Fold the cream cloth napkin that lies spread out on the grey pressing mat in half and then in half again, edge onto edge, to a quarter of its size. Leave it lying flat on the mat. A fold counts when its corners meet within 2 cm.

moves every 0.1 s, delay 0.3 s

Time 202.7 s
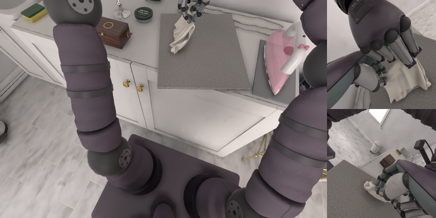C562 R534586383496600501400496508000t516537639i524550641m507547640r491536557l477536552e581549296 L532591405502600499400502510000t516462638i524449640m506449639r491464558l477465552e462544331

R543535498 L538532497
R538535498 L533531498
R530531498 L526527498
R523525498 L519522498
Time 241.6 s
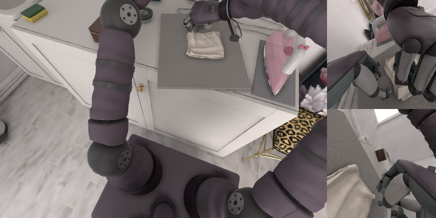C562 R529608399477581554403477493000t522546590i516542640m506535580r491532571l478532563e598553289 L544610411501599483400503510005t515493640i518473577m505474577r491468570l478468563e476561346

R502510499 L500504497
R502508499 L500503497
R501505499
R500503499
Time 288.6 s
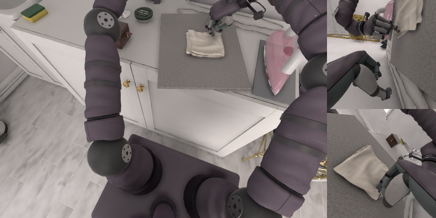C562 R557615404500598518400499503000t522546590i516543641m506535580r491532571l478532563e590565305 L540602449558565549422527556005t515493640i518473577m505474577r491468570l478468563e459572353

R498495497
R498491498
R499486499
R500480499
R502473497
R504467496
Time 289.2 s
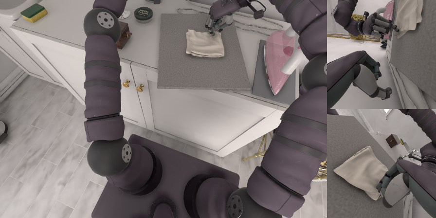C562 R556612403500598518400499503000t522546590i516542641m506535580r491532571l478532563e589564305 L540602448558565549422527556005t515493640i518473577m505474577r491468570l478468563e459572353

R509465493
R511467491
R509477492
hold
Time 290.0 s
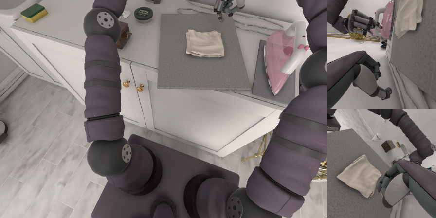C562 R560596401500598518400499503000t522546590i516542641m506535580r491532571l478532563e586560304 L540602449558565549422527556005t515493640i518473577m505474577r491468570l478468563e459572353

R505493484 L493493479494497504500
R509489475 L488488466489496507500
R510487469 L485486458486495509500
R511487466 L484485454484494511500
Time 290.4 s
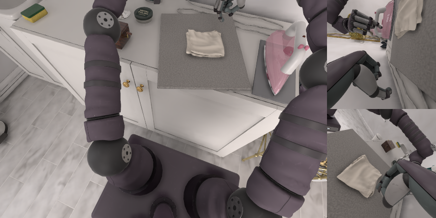C562 R560595399500598518400499503000t522546590i516542641m506535580r491532571l478532563e588559302 L539602446556567548421528554005t515493640i518473577m505474577r491468570l478468563e456568351

R510487465 L483486453484493512500
R510488464 L485487453484494511500
R509488464 L486488453484494511500
R509489464 L489491452484494511500
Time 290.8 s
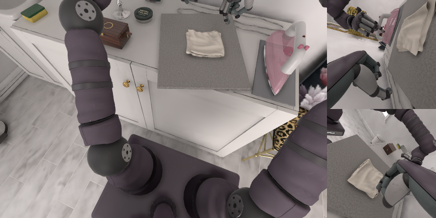C562 R564591388500598519400499503000t522546590i516542641m506535580r491532571l478532563e595551290 L533598430544581538414526543005t515493640i518473577m505474577r491468570l478468563e450554340

R508490464 L492494450484494511500
R507492463 L496498450484494511500
R506492463 L499502450483494511500
R505492463 L503506451483494511500
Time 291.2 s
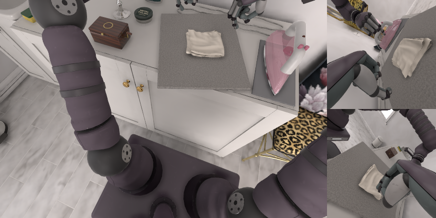C562 R567587377500598519400499503000t522546590i516542641m506535580r491532571l478532563e598544277 L528595414531591526408522533005t515493640i518473577m505474577r491468570l478468563e448544329

R505493463 L505510452484494511500
R504494462 L507516454484494511500
R504494463 L507521457484494511500
R504494467 L506524465486495510500
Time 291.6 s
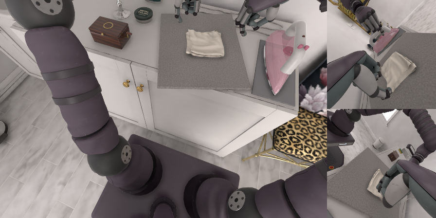C562 R569584362500598519400499503000t522546590i516542641m506535580r491532571l478532563e598538264 L527598393515599505403514520005t515493640i518473577m505474577r491468570l478468563e449538321

R503495473 L506523473489496508500
R502496480 L505520482492497506500
R501497486 L503516489494497504500
R501498491 L502515493
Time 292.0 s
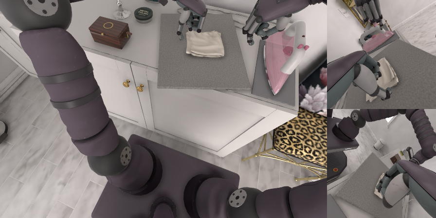C562 R571583350500598519400499503000t522546590i516542641m506535580r491532571l478532563e594533252 L529606379503599488401504512005t515493640i518473577m505474577r491468570l478468563e450536319

L502514496
L503513498
L504509499
L505505500
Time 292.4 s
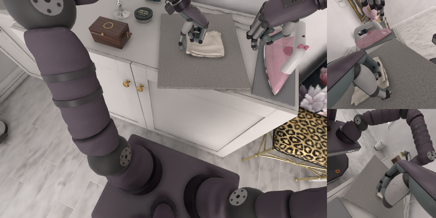C562 R571582347500598519400499503000t522546590i516542641m506535580r491532571l478532563e593532249 L530611376500599483400501509005t515493640i518473577m505474577r491468570l478468563e451537321

L506502500
L506500500500500500500
L506499500
L506499501
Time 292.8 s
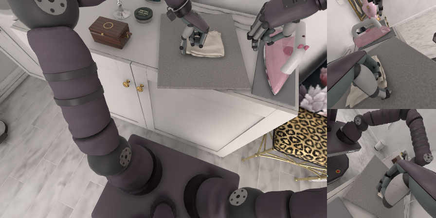C562 R571582346500598518400499503000t522546590i516542641m506535580r491532571l478532563e593532249 L532615376500599483400501509005t515493640i518473577m505474577r491468570l478468563e452538322

L506499501
L504499500
hold
hold
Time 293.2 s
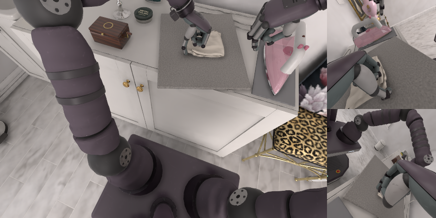C562 R571582347500598518400499503000t522546590i516542641m506535580r491532571l478532563e593532249 L534615377500599483400501509005t515493640i518473577m505474577r491468570l478468563e454538323

hold
L497499499
L495498498
L492497497
L490496497
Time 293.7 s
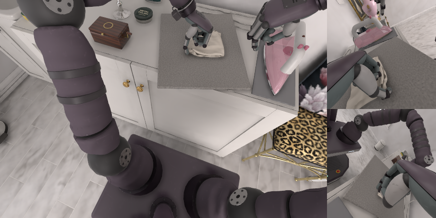C562 R571582347500598518400499503000t522546590i516542641m506535580r491532571l478532563e593532249 L534615377500599483400501509005t515493640i518473577m505474577r491468570l478468563e454538323

L489491498
L488485500
L488475507
L489467515
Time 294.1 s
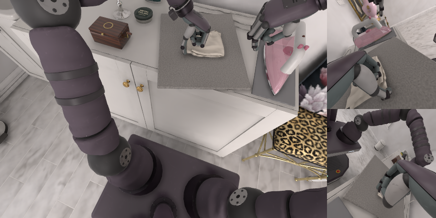C562 R571582347500598518400499503000t522546590i516542641m506535580r491532571l478532563e593532249 L531613376500599483400501509005t515493640i518473577m505474577r491468570l478468563e452537321

L495467530
L502474543
L508484552
L511492553
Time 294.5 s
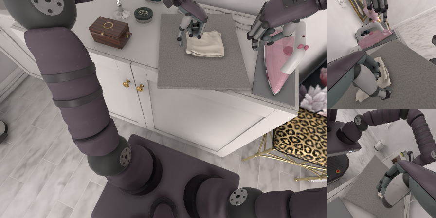C562 R571582347500598518400499503000t522546590i516542641m506535580r491532571l478532563e593532249 L528603381500599483400501509005t515493640i518473577m505474577r491468570l478468563e452538322

L512497551
L512500548
L511502542
L509502535
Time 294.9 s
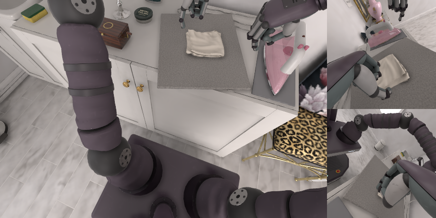C562 R571582347500598518400499503000t522546590i516542641m506535580r491532571l478532563e593532249 L531599400499598482400501509005t515493640i518473577m505474577r491468570l478468563e462548336

L505501522
hold
hold
L499499499
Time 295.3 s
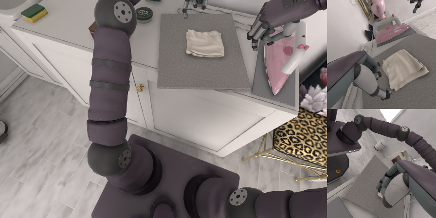C562 R571582346500598518400499503000t522546590i516542641m506535580r491532571l478532563e593532249 L535600414500598482400501509005t515493640i518473577m505474577r491468570l478468563e475561346

hold
hold
hold
L503499487
L507499473
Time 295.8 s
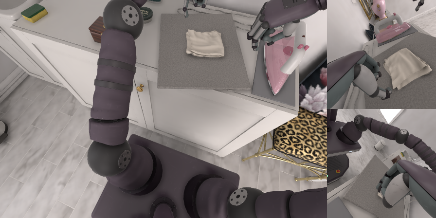C562 R571582346500598518400499503000t522546590i516542641m506535580r491532571l478532563e593532249 L535600415500599483400501509005t515493640i518473577m505474577r491468570l478468563e476562347

L512499457
L514501447
L515504442
L514508443
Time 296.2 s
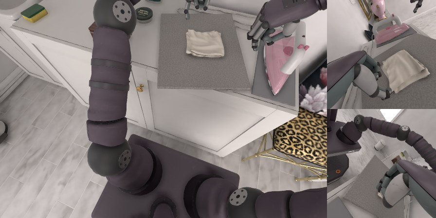C562 R571582346500598518400499503000t522546590i516542641m506535580r491532571l478532563e593532249 L538600404499599483400501509006t515494640i518473577m505474577r491468570l478468563e470554341

L512514451
L509518462
L505518474
L502516483
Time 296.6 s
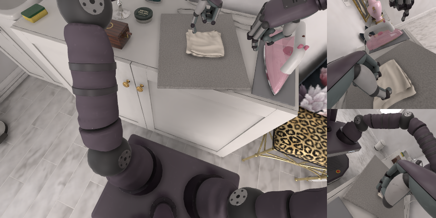C562 R571582346500598518400499503000t522546590i516542641m506535580r491532571l478532563e593532249 L543604385499599483400501509005t515493640i518473577m505474577r491468570l478468563e462543330

L501514491
L500514496
L500513498
L499511498
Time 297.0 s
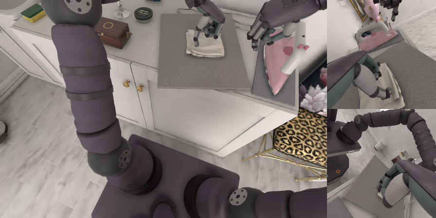C562 R571582347500598518400499503000t522546590i516542641m506535580r491532571l478532563e593532249 L544609380499599483400501509005t515493640i518473577m505474577r491468570l478468563e460541327

L498507498
L496503498
L496500498
L495499497
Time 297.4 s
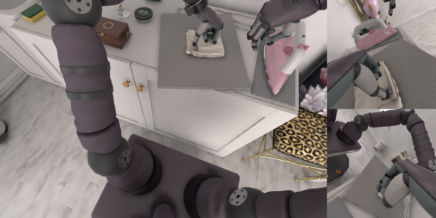C562 R571582347500598518400499503000t522546590i516542641m506535580r491532571l478532563e593532249 L544614379499598483400501509005t515493640i518473577m505474577r491468570l478468563e460541328

L495499497
L495499497
hold
hold
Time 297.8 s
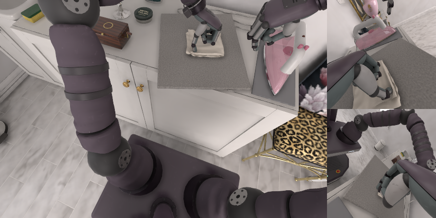C562 R571582347500598518400499503000t522546590i516542641m506535580r491532571l478532563e593532249 L542614379500599483400501509005t515493640i518473577m505474577r491468570l478468563e459540327

hold
L501499499
L502499499
hold
L501498499
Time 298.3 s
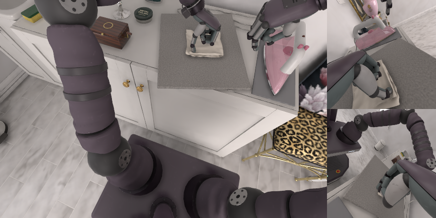C562 R571582347500598518400499503000t522546590i516542641m506535580r491532571l478532563e593532249 L542614378500599483400501509005t515493640i518473577m505474577r491468570l478468563e458540327

L500494499
L500490500
L499484501
L498480504
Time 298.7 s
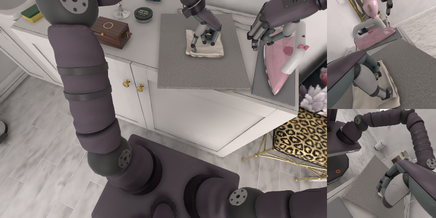C562 R571582347500598518400499503000t522546590i516542641m506535580r491532571l478532563e593532249 L543613378500598483400501509005t515493640i518473577m505474577r491468570l478468563e459540327

L496474511
L493471521
L489475535
L487482546
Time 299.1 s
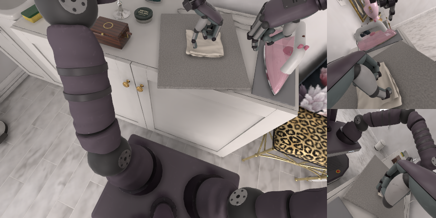C562 R571582346500598518400499503000t522546590i516542641m506535580r491532571l478532563e593532249 L542607380500599483400501509005t515493640i518473577m505474577r491468570l478468563e459540326

L486491555
L488496558
L490500556
L493501549
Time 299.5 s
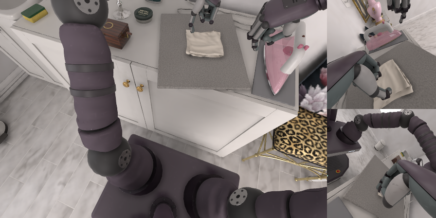C562 R571582347500598518400499503000t522546590i516542641m506535580r491532571l478532563e593532249 L538599396500599483400501509006t515494640i518473577m505474577r491468570l478468563e464546334

L495501531e527536524
Le513519512
L498499503
hold
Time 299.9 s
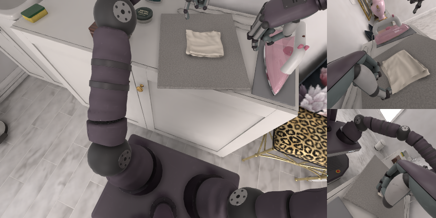C562 R571582347500598518400499503000t522546590i516542641m506535580r491532571l478532563e593532249 L536600414500598482400501509005t515493640i518473577m505474577r491468570l478468563e475561346

hold
L511503490
L521508481
L527516475
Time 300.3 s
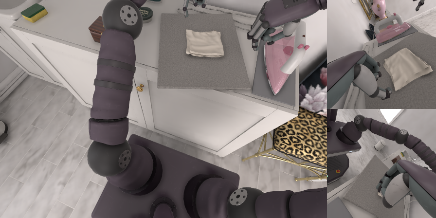C562 R571582346500598518400499503000t522546590i516542641m506535580r491532571l478532563e593532249 L535600415500599483400501509005t515493640i518473577m505474577r491468570l478468563e476563347

L526523476
L520526481
L513525486
L507520492
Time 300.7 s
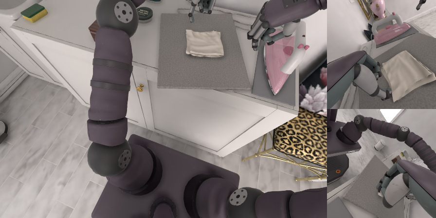C562 R571582346500598518400499503000t522546590i516542641m506535580r491532571l478532563e593532249 L545607407499598483400501509005t515493640i518473577m505474577r491468570l478468563e473558344

L504516495
L503510497
L503504497
L504500497
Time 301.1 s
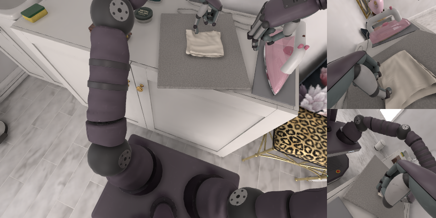C562 R571582346500598518400499503000t522546590i516542641m506535580r491532571l478532563e593532249 L547613404499599483400501509005t515493640i518473577m505474577r491468570l478468563e471557343

L504499497
hold
hold
hold
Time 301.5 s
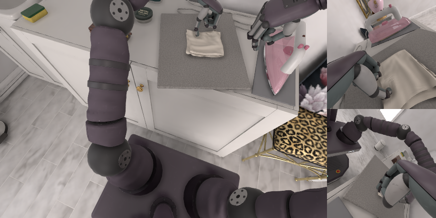C562 R571582346500598518400499503000t522546590i516542641m506535580r491532571l478532563e593532249 L549615403499599483400501509006t515494640i518473577m505474577r491468570l478468563e472557343

hold
L499499498
L499497498
L498494498
L499491499
L499485500
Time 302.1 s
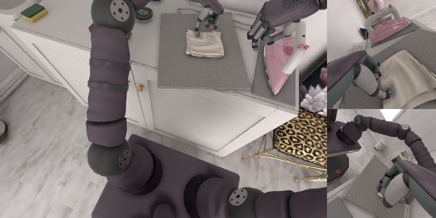C562 R571582346500598518400499503000t522546590i516542641m506535580r491532571l478532563e593532249 L549614403499599483400501509005t515493640i518473577m505474577r491468570l478468563e472556343

L498480501
L494475506
L488473512
L480475520
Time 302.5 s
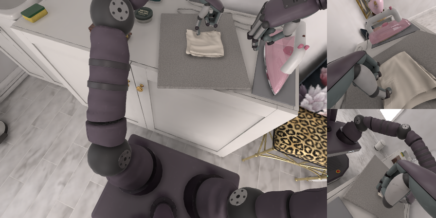C562 R571582346500598518400499503000t522546590i516542641m506535580r491532571l478532563e593532249 L549611403500599483400501509005t515493640i518473577m505474577r491468570l478468563e472556343

L475480525
L471487527
L472493524
L480497515
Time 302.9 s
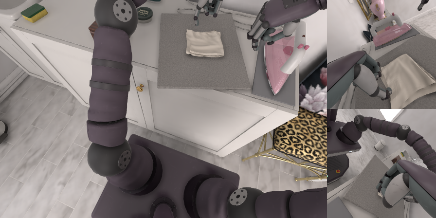C562 R571582346500598518400499503000t522546590i516542641m506535580r491532571l478532563e593532249 L543601410500599483400501509005t515493640i518473577m505474577r491468570l478468563e475559345

L490498506
hold
hold
hold
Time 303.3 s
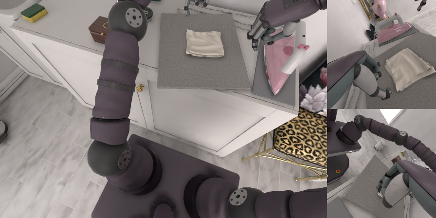C562 R571582346500598518400499503000t522546590i516542641m506535580r491532571l478532563e593532249 L535599416500598483400502509005t515493640i518473577m505474577r491468570l478468563e479565348

L495490492t500502500i501498521m500496523
L489479484t500514499i505459559m500456558
L482467472t501525500i507431559m501426558
L478463462t502527498i504430536
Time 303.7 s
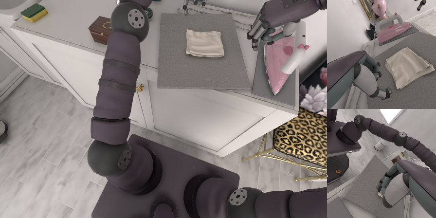C562 R571582346500598518400499503000t522546590i516542641m506535580r491532571l478532563e593532249 L535599416500598483400501509005t515493640i518473577m505474578r491468570l478468563e479565348

L475465454t501517498i501455507
L474470449t499508497i499480499m500482500
L475476446
L476480443
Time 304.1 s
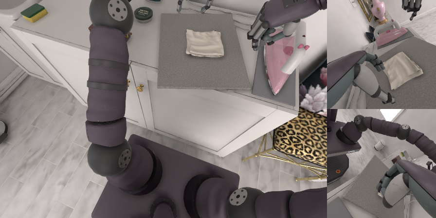C562 R571582346500598518400499503000t522546590i516542641m506535580r491532571l478532563e593532249 L529588406500599483400501509102t517520639i524404641m506404641r491468570l478468563e465550338

L476483442i500499500
L477485443
L480487449
L483489457
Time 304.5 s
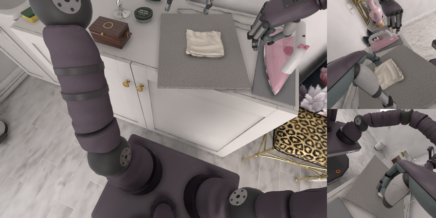C562 R571582346500598518400499503000t522546590i516542641m506535580r491532571l478532563e593532249 L520580387500599483400501509114t515525637i523391640m506391640r491468570l478468563e451537320

L487492468
L490494478
L495497487
L498498494
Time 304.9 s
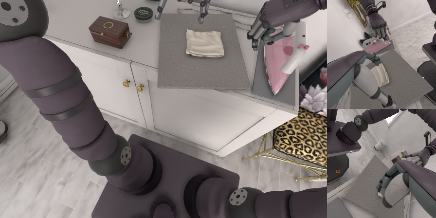C562 R572582347500598518400499503000t522546590i516542641m506535580r491532571l478532563e593532249 L513575370500599483400501509114t515525637i523390640m506391640r491468570l478468563e444530304

hold
hold
hold
Ri500501500
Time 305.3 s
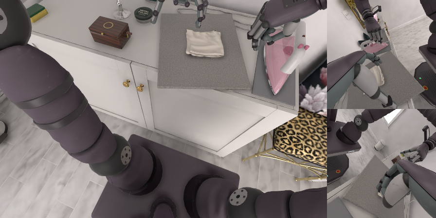C562 R572582347500598518400499503000t522546590i516542641m506535580r491532571l478532563e593532249 L511574365500599483400501509114t515525637i523390640m506391640r491468570l478468563e444529301

Rt500500507i499509502m500500503
Rt498491532i499528505m499505523r500499512l500498504
Rt495462549i501549504m498527548r498511540l498497529
Rt494439540i504553499m498563553r497544561l493524557
Rt496440515i505537495r496569550l490566553
